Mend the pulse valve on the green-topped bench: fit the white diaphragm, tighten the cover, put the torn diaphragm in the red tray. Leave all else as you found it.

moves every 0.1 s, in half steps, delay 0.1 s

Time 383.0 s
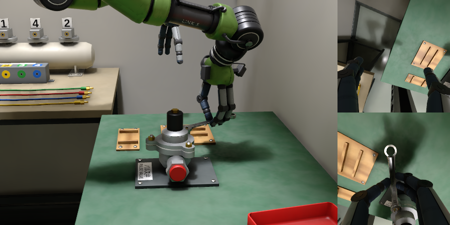C519 R522592507495600496562500421007t500486645i512511646m488510646e461505465 L497569587500600499533499406126t500575645i512427647m488426647e416520561

hold
hold
hold
hold
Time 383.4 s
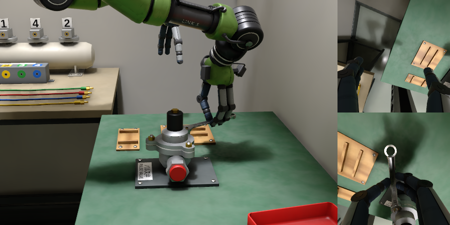C519 R522592507495600496562500421007t500486645i512511646m488510646e461505465 L497569587500600499533499406126t500575645i512427647m488426647e416520561

hold
hold
hold
hold
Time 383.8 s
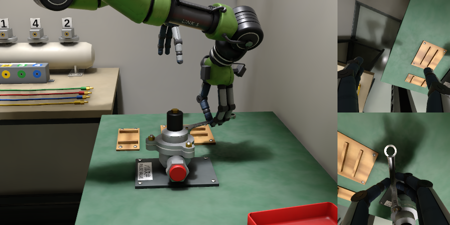C519 R522592507495600496562500421007t500486645i512511646m488510646e461505465 L497569587500600499533499406126t500575645i512427647m488426647e416520561

hold
hold
hold
hold
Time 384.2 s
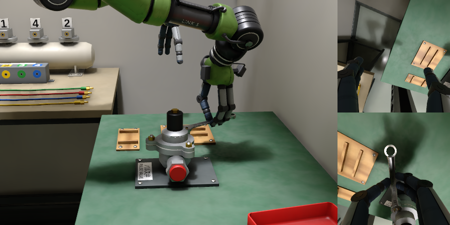C519 R522592507495600496562500421007t500486645i512511646m488510646e461505465 L497569587500600499533499406126t500575645i512427647m488426647e416520561

hold
hold
hold
R499500496501506502500
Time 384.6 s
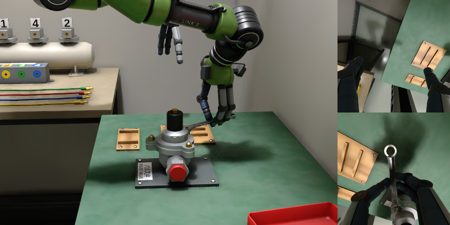C519 R522592507495600496562500421007t500486645i512511646m488510646e461505465 L497569587500600499533499406126t500575645i512427647m488426647e416520561

R502500490501512502500
R507500483500522500500
R510498478500530500500
R510498472500536500500
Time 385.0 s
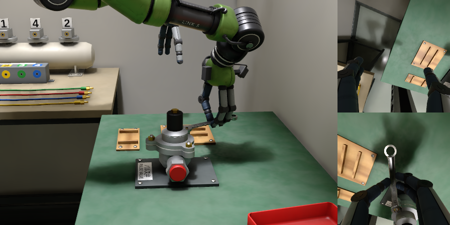C519 R523593506495600497555500417007t500486645i512511646m488510646e460506463 L497569587500600499533499406126t500575645i512427647m488426647e416520561

R511498470500540500500
R509498468500540500500
R506498468500540500500
R505498466500542500500
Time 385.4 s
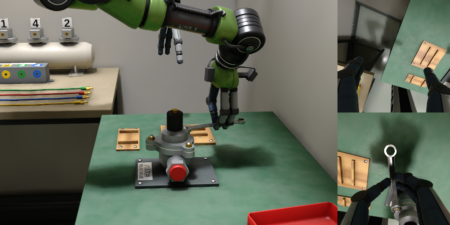C519 R525593501494600498535500406007t500486645i512511646m488510646e457508459 L497569587500600499533499406126t500575645i512427647m488426647e416520561

R504498468499542498500
R501498467499542498500
R500498466500540500500
R497500466500540500500
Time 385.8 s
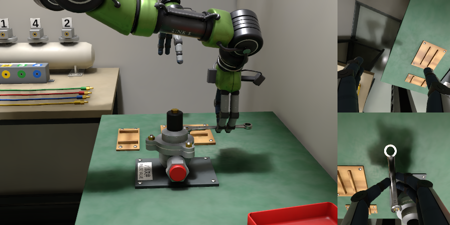C519 R527593496494600499511500401007t500486645i512511646m488510646e451512456 L497569587500600499533499406126t500575645i512427647m488426647e416520561

R495500464500542500500
R493500464500542500500
R491498465500542500500
R488498465499542498500
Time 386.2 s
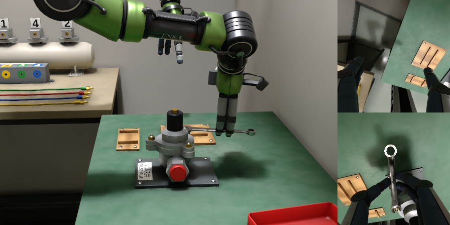C519 R526593490493600501486500401007t500486645i512511646m488510646e445515452 L497569587500600499533499406126t500575645i512427647m488426647e416520561

R487498466499542498500
R485498468500542500500
R484500469500540500500
R481500469500540500500
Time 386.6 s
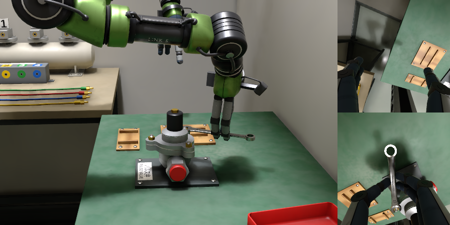C519 R525593485494600502462500407007t500486645i512511646m488510646e438517450 L497569587500600499533499406126t500575645i512427647m488426647e416520561

R479500470499538498500
R476500473500540500500
R475500474500538500500
R479500479500532500500
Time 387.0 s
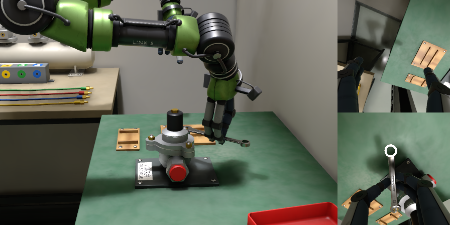C519 R522593480495600504442500419007t500486645i512511646m488510646e430519448 L497569587500600499533499406126t500575645i512427647m488426647e416520561

R481500482500524500500
R485500489500516500500
hold
hold
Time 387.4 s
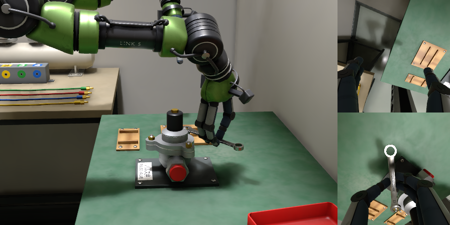C519 R520592478496600505431500428007t500486645i512510646m488510646e426520447 L497569587500600499533499406126t500575645i512427647m488426647e416520561

hold
hold
R497502500498496501500
R500500503498492501500
R501500504500490500500
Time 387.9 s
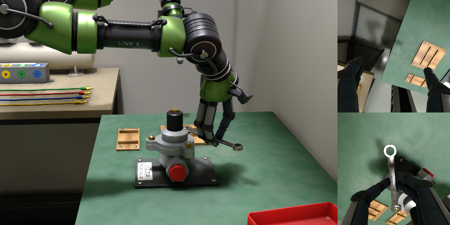C519 R520593478495600504431500428007t500486645i512510646m488510646e427520447 L497569587500600499533499406126t500575645i512427647m488426647e416520561

R502498506500490500500
Rt500522489
R503498503
R503498500
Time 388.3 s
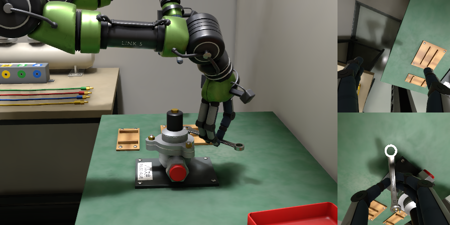C519 R521593478495600504434500425007t500486645i512511646m488510646e428520448 L497569587500600499533499405126t500575645i512427647m488426647e416520561

R504496499
R509496495
R513494491
R521496487
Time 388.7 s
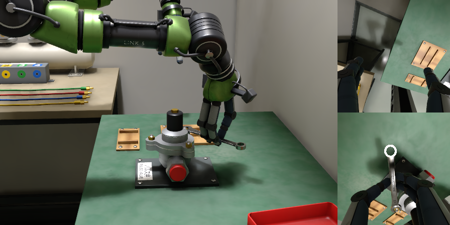C519 R522592478495600504434500425007t500486644i512511646m488510646e430519448 L497569587500600499533499406126t500575645i512427647m488426647e416520561

R525494483
R524490485
R521484487
R512474492
